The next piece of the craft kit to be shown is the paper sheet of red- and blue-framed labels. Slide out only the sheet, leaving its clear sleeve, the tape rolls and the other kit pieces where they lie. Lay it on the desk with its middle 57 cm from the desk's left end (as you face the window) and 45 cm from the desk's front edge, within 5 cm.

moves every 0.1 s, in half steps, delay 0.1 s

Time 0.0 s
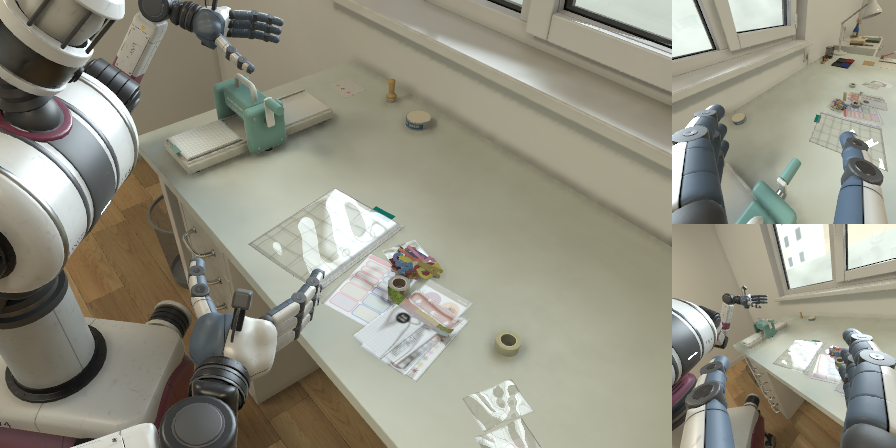C540 R471634382513507599597519486126t500425645i523574647m500574647r477574647e390617296 L458637557590534473468511406126t500576645i523426647m500426647r477426647e360681558

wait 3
Rr500503499
Rr500511495
Rr500517491
Rr500519489
Rr500516489
Rr500512491
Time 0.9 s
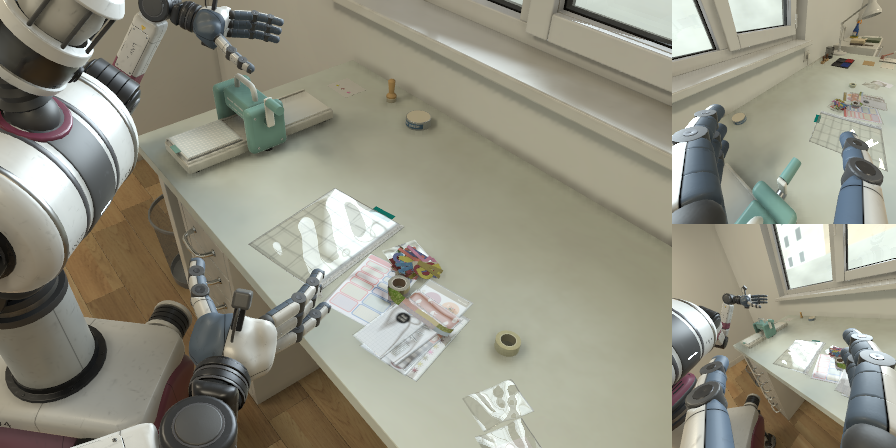C540 R471634382513507599597519486126t500425645i523574647m500574647r477592637e390617296 L458637557590534473468511406126t500576645i523426647m500426647r477426647e360681558

Rr500508493
Rr500505496
hold
R500502502498500500500 L503500495498500502500
R501506504495500497500 L507502485497498503500e487488503
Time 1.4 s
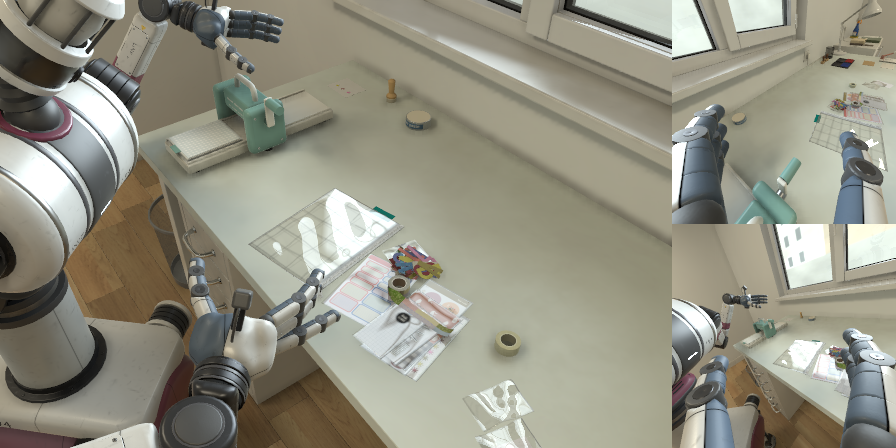C540 R471634382513507599597519486126t500424645i523574647m500574647r477603629e390617296 L458637557590534473468511406126t500576645i523426647m500426647r477426647e360681558

R504510509489498494500 L515506470493496505500e468470505
R506516511481498492500 L520508455488494508500e455450511
R507522516476498489500 L532510456485492513500e458428526
R506522520474496486500 L544510467482490515500e475420538
R506526522472496486500 L553514473481488514500
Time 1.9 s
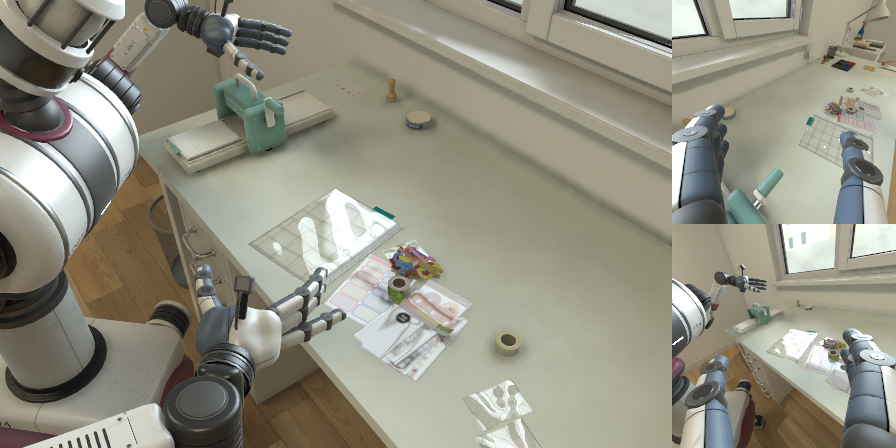C540 R472638385512521597599509486126t500424645i523574647m500574647r477603629e392614297 L464639548589538474472500404126t500576645i523426647m500426647r477426647e352671561

R510528521470496487500 L561514472481488514500
R507528522470496487500 L567512465481490514500
R507526522470496485500 L571512458482490517500
R506526522470498485500 L573512446482488517500
R507526522470498485500 L573512436481488514500
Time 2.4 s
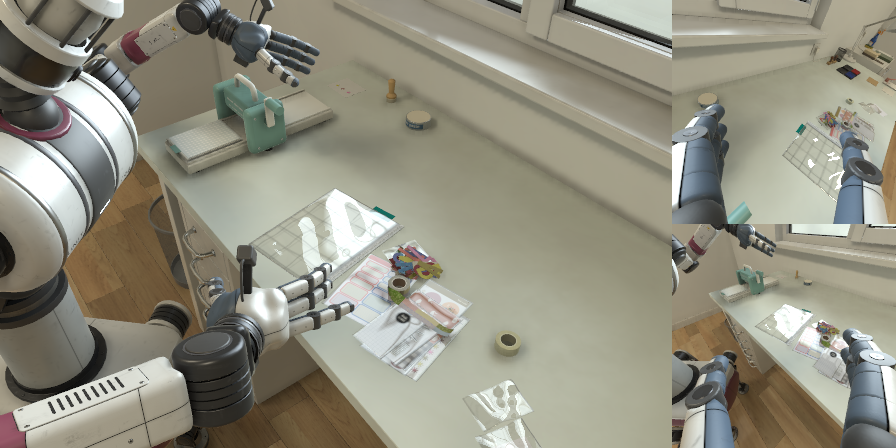C540 R474645391513544589599493489126t500424645i523574647m500574647r477603629e398607300 L480643539585547476483480403126t500576645i523426647m500426647r477426647e362655574

R507526522470496485500 L572512424481488514500
R507526522472496486500 L568512414481488514500
R506526522472496488500e522466521 L560512405481488514500
R506526522470496485500e522470521 L551512398480488516500
R507528522470496485500e525468526 L539512394480490516500
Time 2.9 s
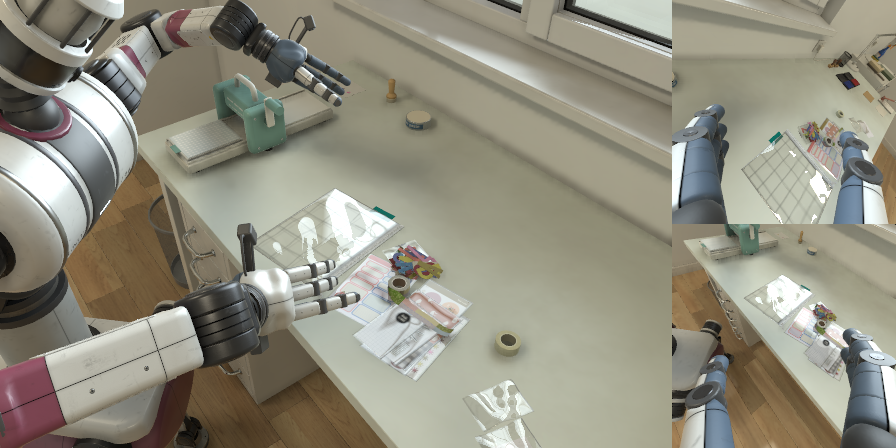C540 R476653396517563576598479496126t500424645i523574647m500574647r477603629e403598305 L498646517581554476497462408126t500576645i523426647m500426647r477426647e392640583

R505528524470496485500e528466531 L530512392481490514500
R505528524470498487500e531466535 L517512393481488514500
R505526524470498485500e528460539 L508512397480488516500
R506528522472496486500e529456545 L500514404480488516500
R505528524472496486500e530454552 L495514411480490516500
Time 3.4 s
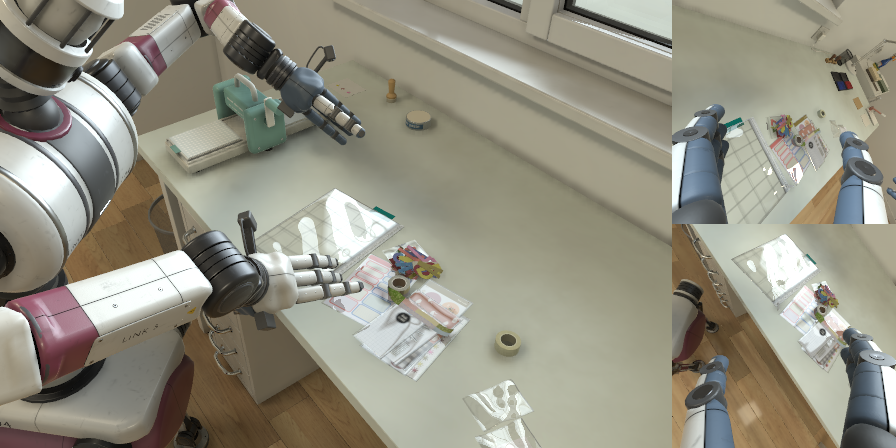C540 R477661402524578557594467506126t500424645i523574647m500574647r477603629e411589314 L503649490575560474513447416126t500576645i523426647m500426647r477426647e423623578

R507528524470496485500e532452560 L488514415480490516500
R507526524470496485500e531450566 L484512423480490516500
R505526524470496485500e531454572 L491510426481490514500
R504528521472496486500e531460574 L505512429481490514500
R506530522472496486500e532468577 L520516429480490516500
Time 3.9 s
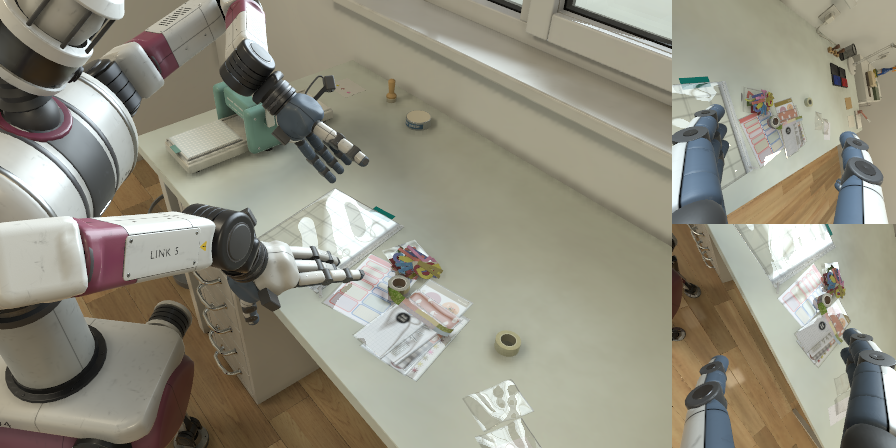C540 R479668407533587537589458520126t500424645i523574647m500574647r477603629e419577329 L501653469569565470528437428126t500576645i523426647m500426647r477426647e444614566

R507528522472498486500e535480573 L530514427480490516500
R505530524470498485500e539492566 L534512428480488516500
R505528524470496485500e540502560 L537510426481488514500
R505530524472496486500e545516555 L536514430482490515500e546496440
R507530522472496486500e547526549 L535518434483492513500e539500445
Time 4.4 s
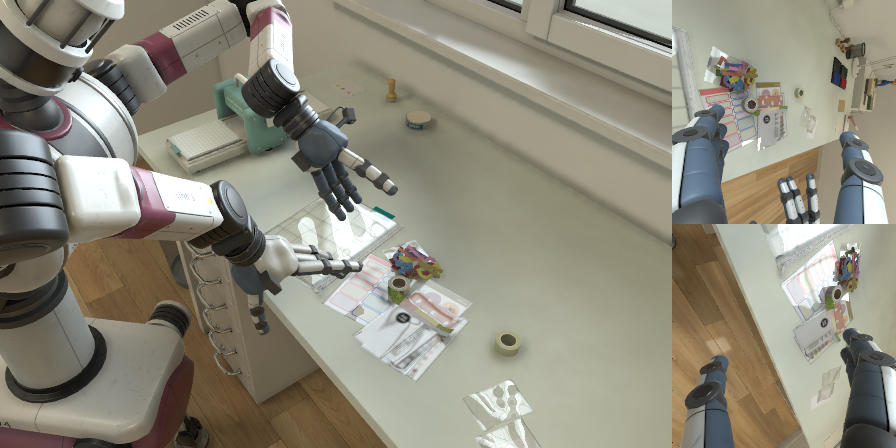C540 R481676413543589515582454534126t500424645i523574647m500574647r477603629e428573347 L509657449563569465545431444126t500576645i523426647m500426647r477426647e459612550

R506534522478498489500e544528551 L529524443485494511500
R504540519483498492500e539526547 L524532454488494508500
R505548515489498494500 L521540468493496505500
R504552509 L517546479
R500554508498500500500 L512550484
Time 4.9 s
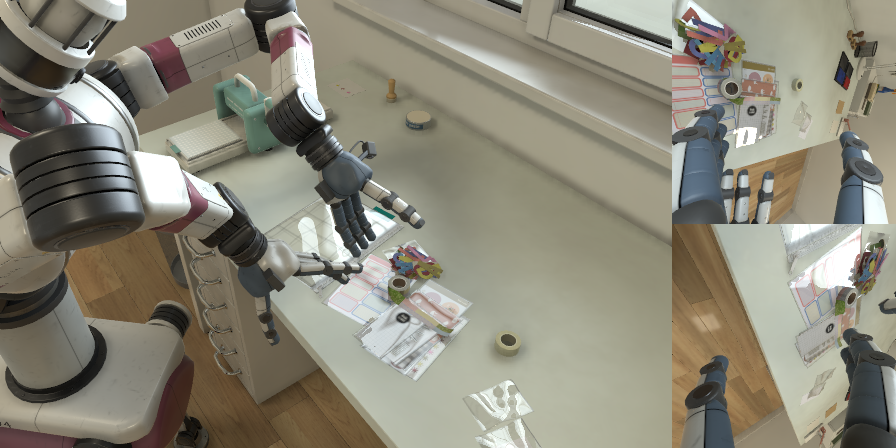C540 R483687417550586502578454543126t500424645i523574647m500574647r477603629e439580360 L516665437559571461553430453126t500576645i523426647m500426647r477426647e468615538

R500556508 L511552486
R503554507 L513550488
R503550507 L512546490
R501538506 L508534492
R499526504 L506524493
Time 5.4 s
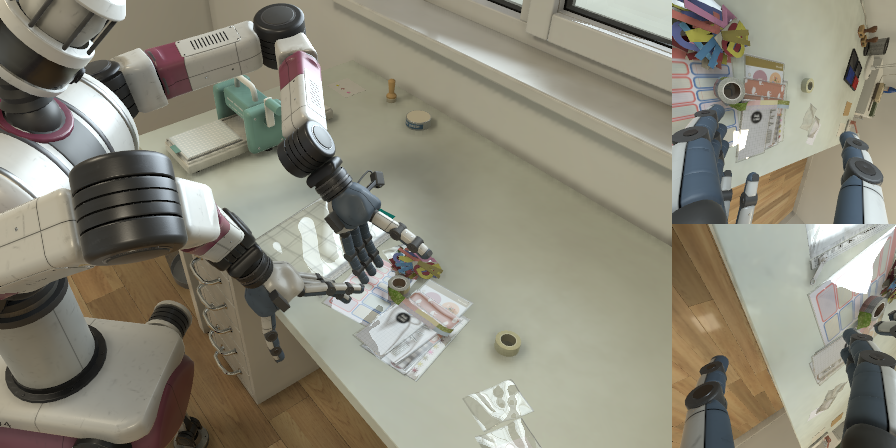C540 R483700419550587501578454543126t500424645i523574647m500574647r477603629e447590365 L519677434559571461553430453126t500576645i523426647m500426647r477426647e471621534

R500514500 L501514496
R500506500 L500506498
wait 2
Li500498499m500498499r500498499
Li500486493m500486493r500486493
Li500486493m500486493r500486493
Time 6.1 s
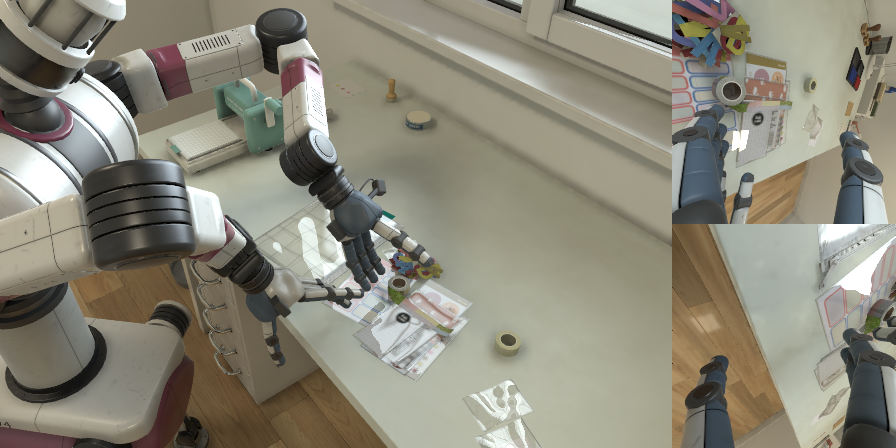C540 R483703420550587501578454543126t500424645i523574647m500574647r477603629e449593366 L520680433559571461553429453126t500576645i523426646m500426646r477426646e472623532

Li500486492m500486492r500486492
Li500486491m500486491r500486491
Li500488492m500488492r500488492
Li500491493m500491493r500491493
Li500495496m500495496r500495496
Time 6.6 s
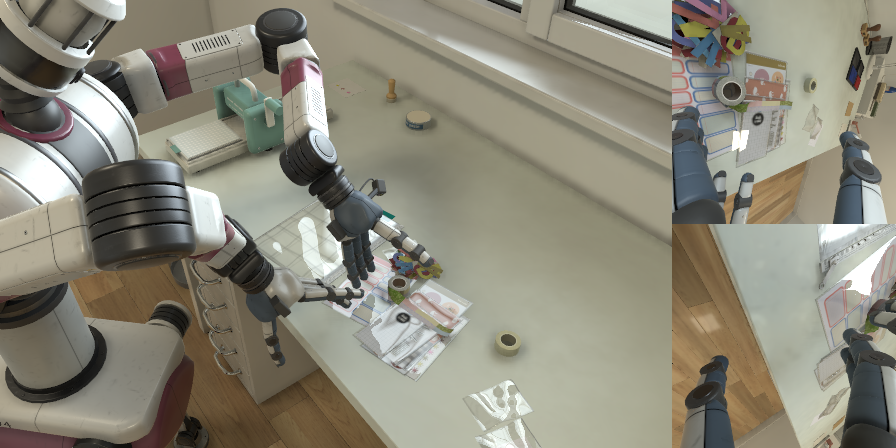C540 R483703420550587501578454543126t500424645i523574647m500574647r477603629e449593366 L520680433559571461553430453126t500576645i523404634m500404634r477404634e472623532

hold
hold
R500502500 L502502500500500502500
R500506500 L502506498502500502500
R500510500 L505514497505498505500
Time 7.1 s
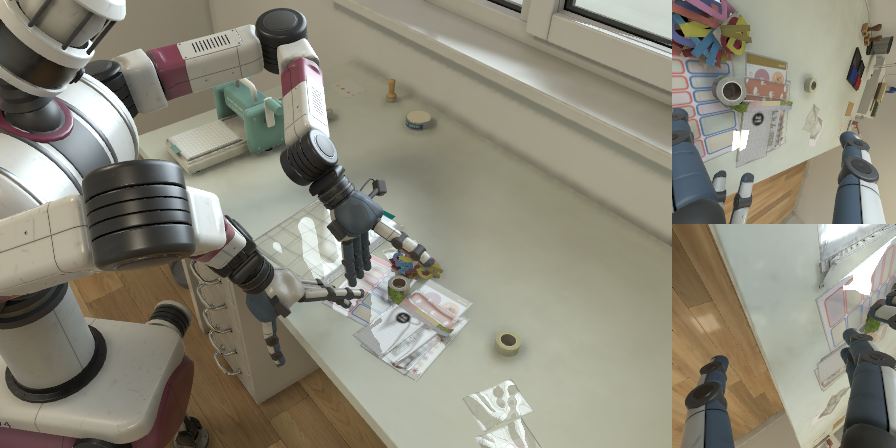C540 R483703420550587501578454543126t500424645i523574647m500574647r477603629e449593366 L520680433559571461554430453126t500576645i523399630m500399630r477399630e472623532

R502512498 L507518495507498508500
R502514498 L509522496508500510500
R500516500 L509522496508500510500
R500514500 L507522495506498510500
R500512498 L505518495505498507500
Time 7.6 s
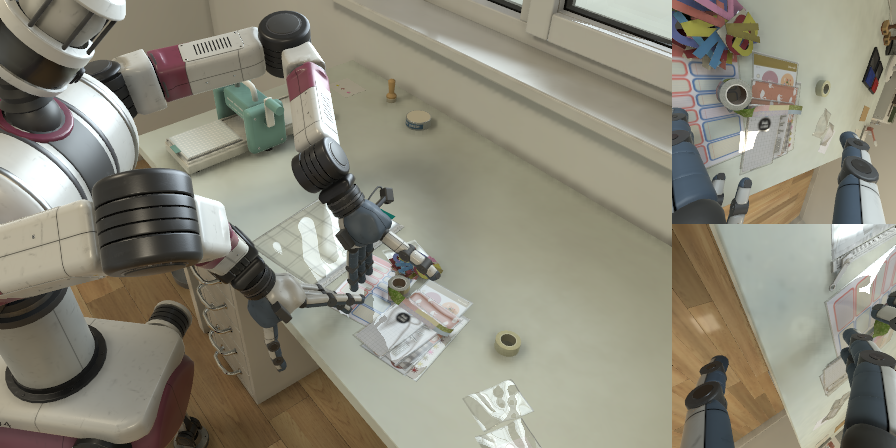C540 R483707420550587501578454543126t500424645i523574647m500574647r477603629e450596366 L522685432554577466559437449126t500576645i523399630m500399630r477399630e474623528

R500510498 L504516499503500505500
R500510500 L500514498
R500508500 L500512500
R500508500 L500510500
L500508500
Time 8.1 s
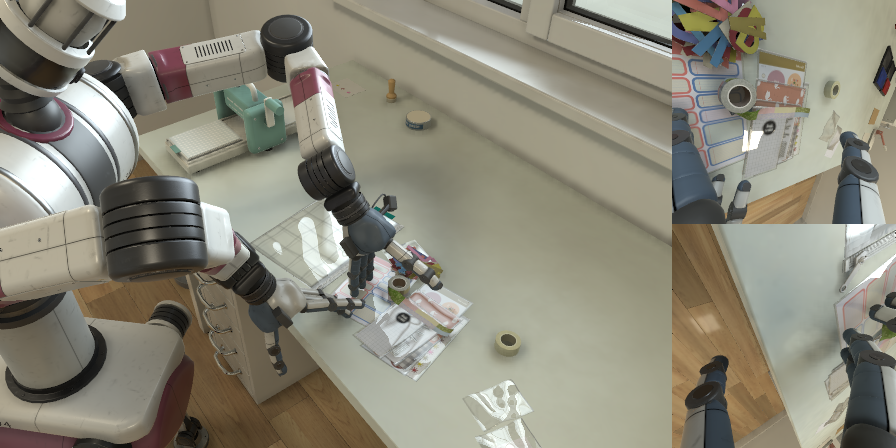C540 R483709419550587501578454543126t500424645i523574647m500574647r477603629e451598366 L522689431551580468561440448126t500576645i523399630m500399630r477399630e475624525

R500504500 L500506500
hold
hold
hold
hold
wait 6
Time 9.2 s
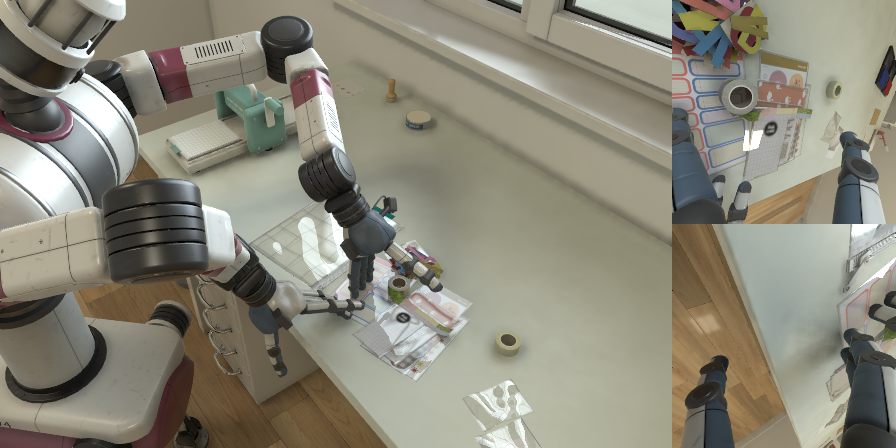C540 R483710419550587501578454543126t500424645i523575647m500574647r477603629e451599366 L522690431551580468561440448126t500576645i523399630m500399630r477399630e475624525

hold
Ri500499501
hold
hold
hold
Ri500498500
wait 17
Ri500498501
hold
hold
hold
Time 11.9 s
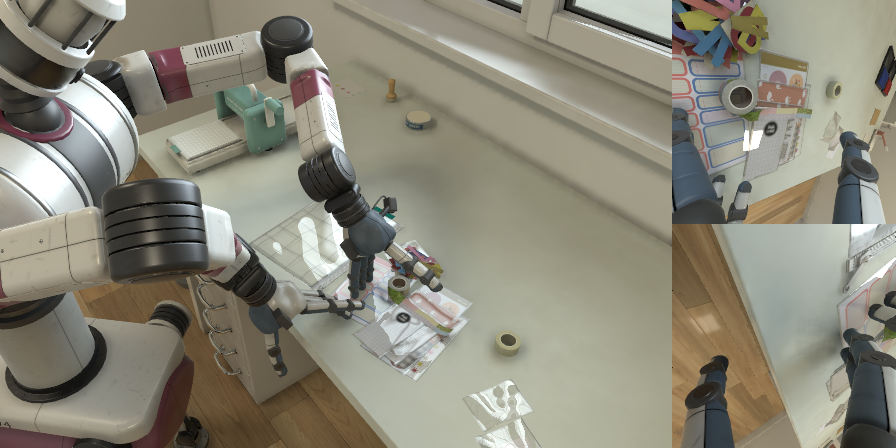C540 R483710419550587501578454543126t500424645i523574646m500574647r477603629e451599366 L522690432551580468561440448126t500576645i523399630m500399630r477399630e475624525

hold
hold
hold
hold
hold
hold
hold
Ri500498501
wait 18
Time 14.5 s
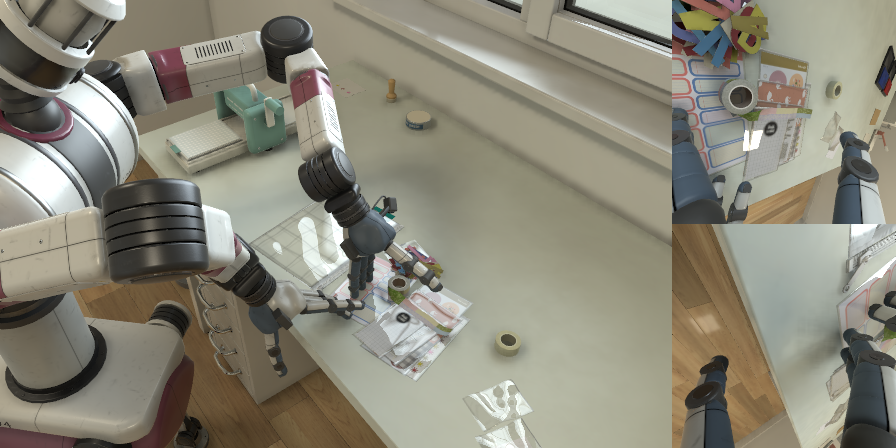C540 R483710419550587501578454543126t500424645i523574647m500574647r477603629e451599366 L522690432551580468561440448126t500576645i523399630m500399630r477399630e475624525

hold
hold
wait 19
R500502500 L500506500
R500506500 L500508500
L500508500
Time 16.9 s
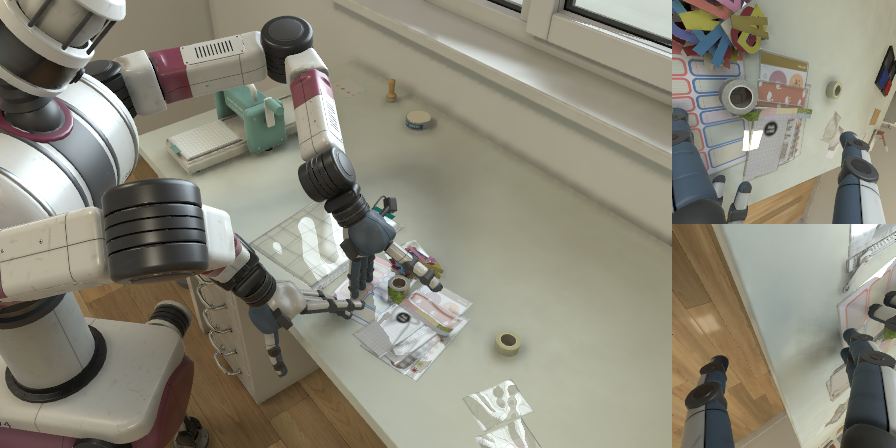C540 R483710419550587501578454543126t500424645i523574647m500574647r477603629e451599366 L522690431551580468561440449126t500576645i523399630m500399630r477399630e475625525

R502506500
hold
R503504503
R505504505
R505504507i500496501
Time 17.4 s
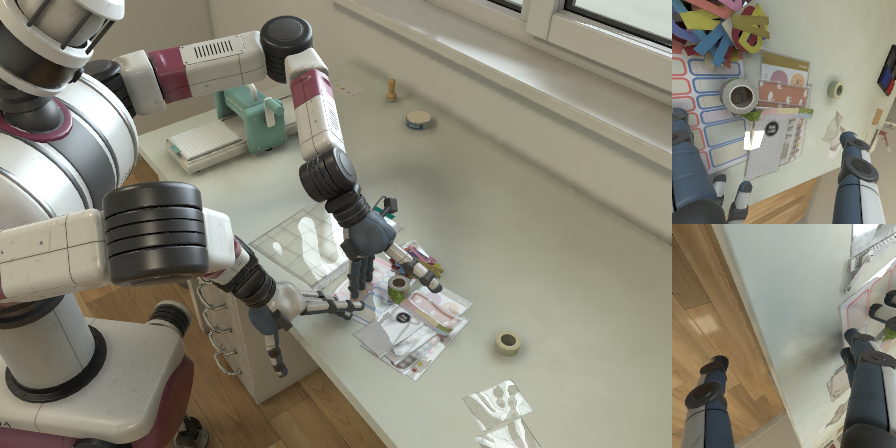C540 R483710419551586502578453543126t500424645i523575646m500574647r477603629e452600366 L522690431550580468562441448126t500576645i523399630m500399630r477400631e475624525

R505504507498500502500
R505504505
hold
R502502502i500496502
hold
hold
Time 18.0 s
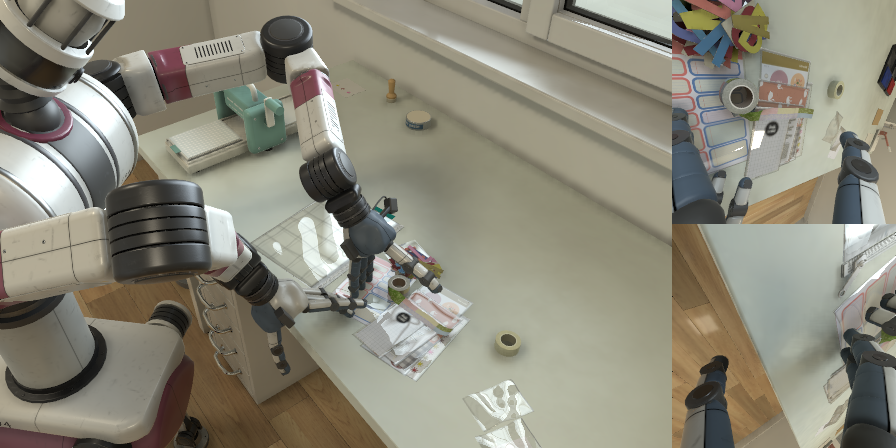C540 R484710421551586502577453543126t500424645i523574646m500574647r477603629e452600367 L522690431550580468562441448126t500576645i523399630m500399630r477400631e475624525

hold
hold
hold
hold
Ri500497502
hold
hold
hold
hold
Ri500497501
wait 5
Ri500497501
hold
hold
hold
R502504502
R503504503i500496501
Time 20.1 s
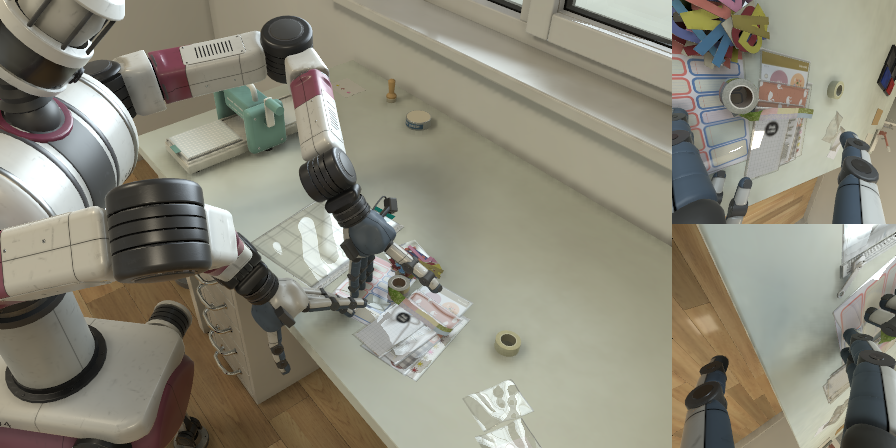C540 R485710421551586502577453543126t500424645i523574647m500574647r477603629e452600367 L522690432550580468561441448126t500576645i523399630m500399630r477400631e475624525

R505504505
R505506505
hold
Ri500497501
R502504500
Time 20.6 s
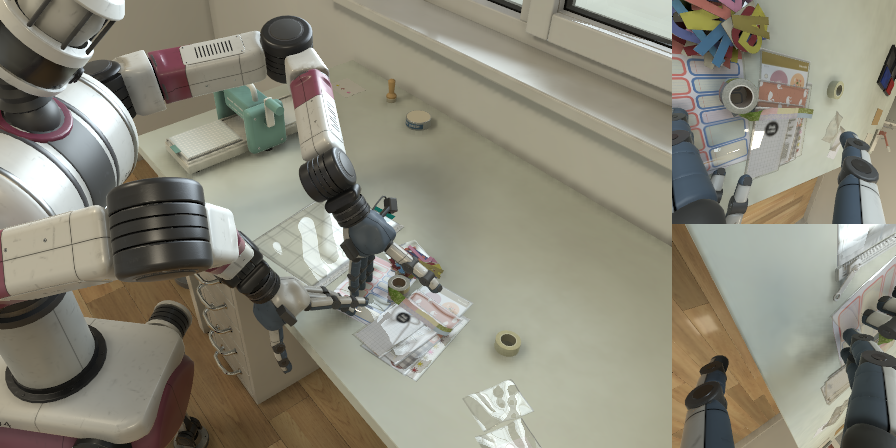C540 R485710422551586502577453543126t500424645i523573646m500574647r477603629e452600368 L522690431550580468561441448126t500576645i523399630m500399630r477400631e475624525

Ri500498501
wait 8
Ri500498502
hold
hold
hold
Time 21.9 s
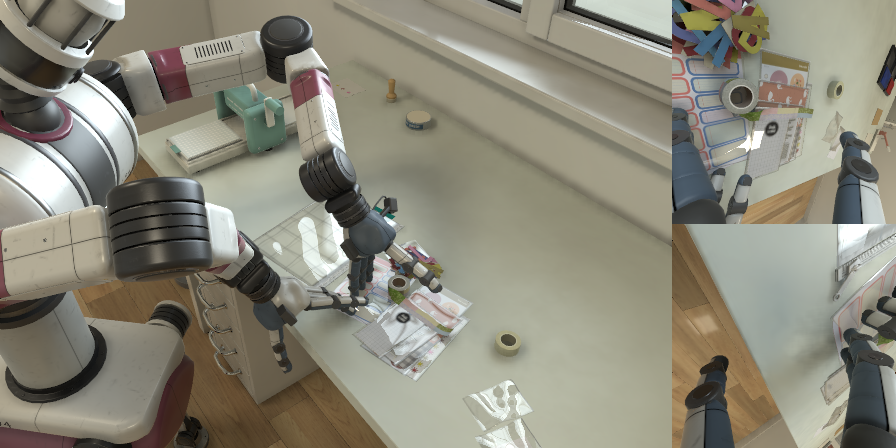C540 R485710422551586502577453543126t500424645i523574647m500574647r477603629e452600368 L522690432550580468561441448126t500576645i523399630m500399630r477400631e475624525

hold
Ri500497501
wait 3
Ri500497500
hold
hold
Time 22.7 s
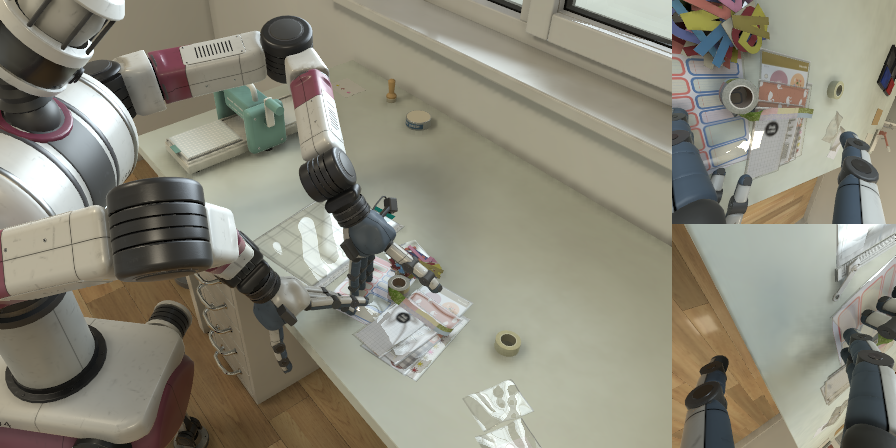C540 R485710422551586502577453543126t500424645i523574647m500574647r477603629e452600368 L522690432550580468561441448126t500576645i523399630m500399630r477400631e475624525

hold
hold
Ri500497502
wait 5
Ri500496502
hold
hold
Ri500496501
hold
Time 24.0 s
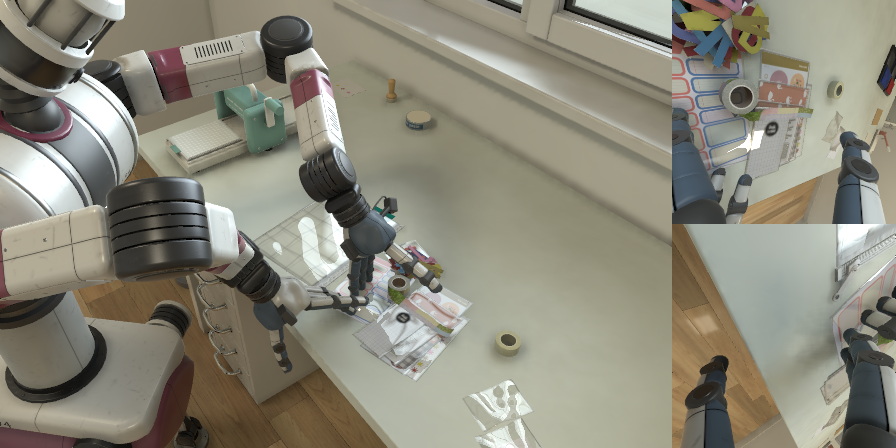C540 R485710422551586502577453543126t500424645i523574647m500574647r477603629e452600368 L522690432550580468561441448126t500576645i523399630m500399630r477400631e475624525

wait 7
Ri500496502
hold
R500506500509500506500
R500510502522500511500
R499512504532500515500
R499512506535500518500
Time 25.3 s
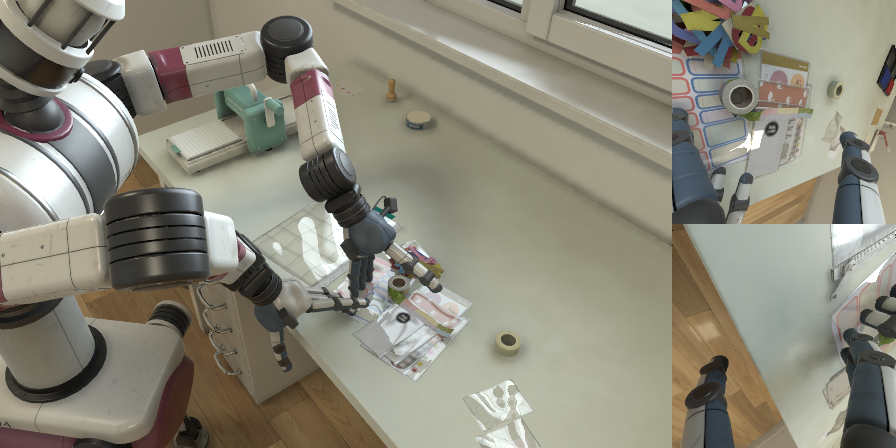C540 R485710422548587508579452539126t500424645i523574647m500574647r477603629e452602363 L522690432550580468561441448126t500576645i523399630m500399630r477400631e475624525

R499510506535498518500
R499508506533498515500 L500504500
R499506504532500515500 L500502500
R499502504532500515500
R498502500522498511500m500496502
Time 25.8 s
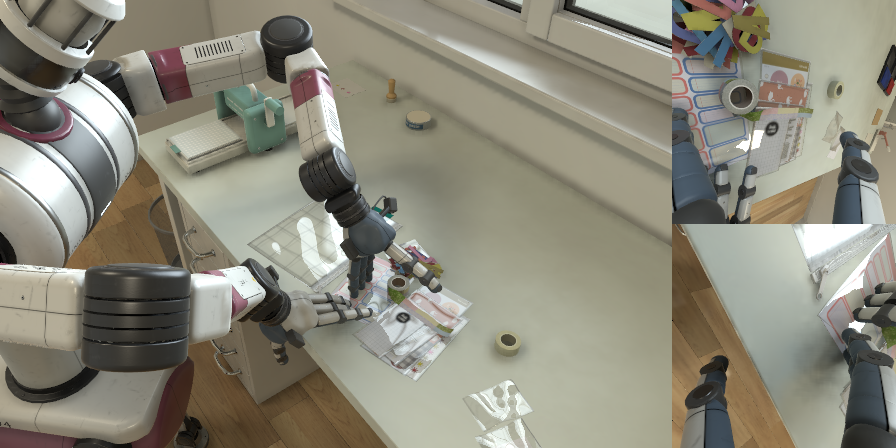C540 R485712424537586535585453525126t500424645i523572648m500577645r477603629e448609346 L522690432550580468561441448126t500576645i523399630m500399630r477399631e475624525

R497502497i500502499 L500502500
R495504495501500504500m500495502
R493504492i500503499
R492504488m500493502
R490504488m500492503
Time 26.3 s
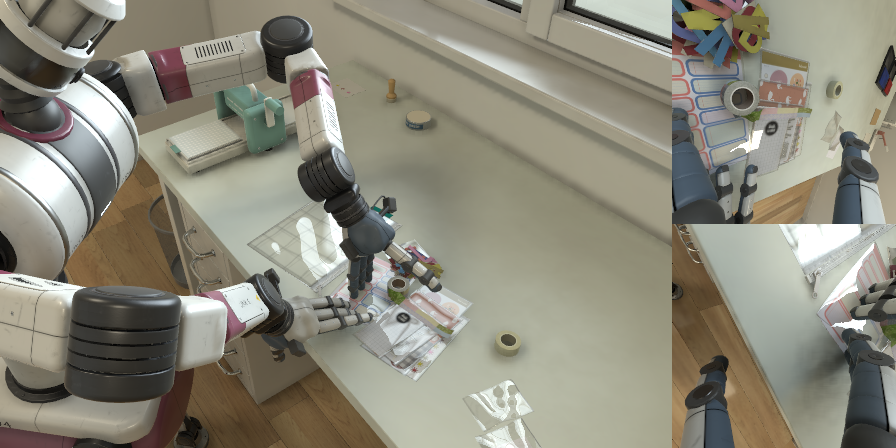C540 R484712423533584543587455521126t500424645i523573647m500578645r477603629e447610341 L522690432551580468561440449126t500576645i523399630m500399630r477399631e475624525

R490504488
R490504488m500491504
R494504489
Rm500490504
hold
